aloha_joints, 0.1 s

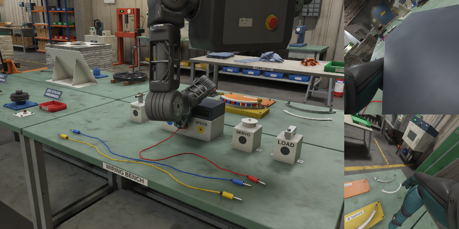R joints -4 122 1 126 -85 96 -28, 362 -457 429, 8 3 -100, -42 -91 -6, 96, tips 15 -12 123, 21 106 124, 4 106 125, -13 107 122. L joints -17 12 -53 113 -44 -92 81, 264 64 59, -3 6 -100, -86 -51 -1, 6, tips 14 -37 124, 27 -60 126, 6 -56 126, -11 -43 56. Torso joints 503. Base. Camera -854 688 536, 84 -43 -32, -45 -89 1
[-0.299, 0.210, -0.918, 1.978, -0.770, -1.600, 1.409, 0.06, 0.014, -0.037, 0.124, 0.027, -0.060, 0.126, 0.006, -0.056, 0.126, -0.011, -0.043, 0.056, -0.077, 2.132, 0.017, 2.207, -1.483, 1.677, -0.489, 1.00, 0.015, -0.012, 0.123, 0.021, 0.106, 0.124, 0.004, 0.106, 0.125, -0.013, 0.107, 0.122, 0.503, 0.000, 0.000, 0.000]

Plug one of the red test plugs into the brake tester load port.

[-0.310, 0.224, -0.915, 1.990, -0.761, -1.586, 1.409, 0.00, 0.020, -0.072, 0.106, 0.020, -0.040, 0.118, 0.005, -0.036, 0.115, -0.011, -0.043, 0.056, -0.073, 2.131, 0.013, 2.207, -1.484, 1.678, -0.491, 1.00, 0.015, -0.012, 0.123, 0.021, 0.106, 0.124, 0.004, 0.106, 0.125, -0.013, 0.107, 0.122, 0.503, 0.000, 0.000, 0.000]
